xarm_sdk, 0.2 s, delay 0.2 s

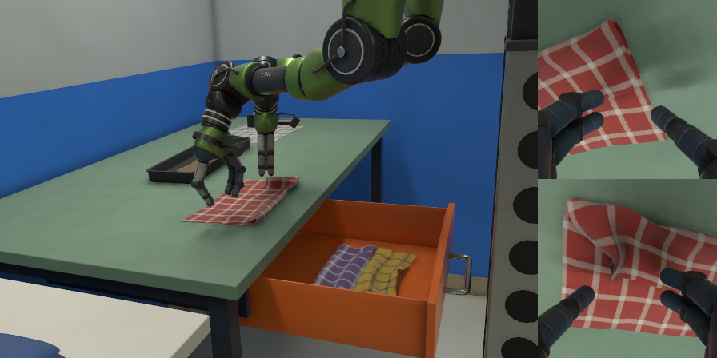R 472 -143 860, -1 11 -99, -39 92 11, 60, tips 0 -39 145, 12 38 146, -12 38 147. L 477 93 863, 0 -11 -99, 39 92 -11, 43, tips 0 31 145, 12 -29 146, -12 -29 147. Base. Camera -48 1023 1204, 39 -88 -28, -92 -39 -5
right.set_servo_cartesian([472.3, -143.5, 860.0, 173.9, 2.2, -157.3])
right.set_gripper_position(404)
right.move_thumb(0.0, -39.3, 145.2)
right.move_index(11.5, 37.8, 146.4)
right.move_middle(-11.5, 37.8, 146.7)
left.set_servo_cartesian([477.4, 92.6, 863.1, -173.9, 2.4, 157.3])
left.set_gripper_position(288)
left.move_thumb(0.0, 30.5, 145.1)
left.move_index(11.5, -29.4, 146.4)
left.move_middle(-11.5, -29.1, 146.5)
base.move(0.0, 0.0, 0.0)

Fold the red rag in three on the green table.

right.set_servo_cartesian([460.4, -142.9, 851.8, 171.2, 0.5, -157.0])
right.set_gripper_position(407)
right.move_thumb(0.0, -39.6, 145.2)
right.move_index(11.5, 37.8, 146.2)
right.move_middle(-11.5, 38.5, 146.7)
left.set_servo_cartesian([456.9, 72.6, 856.2, -170.5, 0.5, 157.3])
left.set_gripper_position(287)
left.move_thumb(0.0, 30.5, 145.2)
left.move_index(11.5, -29.7, 146.1)
left.move_middle(-11.5, -28.9, 146.5)
base.move(0.0, -0.2, 0.0)
